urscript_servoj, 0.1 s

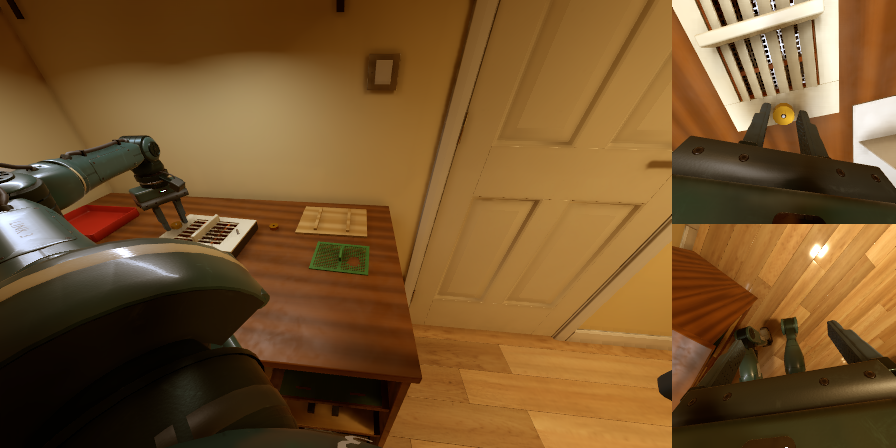R joints 111 45 -89 114 -70 98 -109, 384 -162 167, 0 0 -100, 0 -100 0, 110. L joints 74 110 -80 59 97 -88 -130, 145 772 54, 0 0 -100, -98 -17 0, 35. Torso joints 247. Base. Head 45 34. Camera 92 63 413, 59 58 -56, 71 -71 0
servoj([1.9375, 0.7900, -1.5545, 1.9913, -1.2198, 1.7137, -1.9111]) # right
rq_move(0) # right
servoj([1.2892, 1.9142, -1.3990, 1.0280, 1.6999, -1.5353, -2.2769]) # left
rq_move(173) # left
set_torso([0.247])
set_base([0.000, 0.000, 0.0000])
set_head([0.7844, 0.5951])

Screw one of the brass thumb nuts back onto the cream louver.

servoj([1.2885, 1.9147, -1.3952, 1.0284, 1.6989, -1.5374, -2.2772]) # left
rq_move(159) # left
set_base([0.000, 0.000, -0.0001])
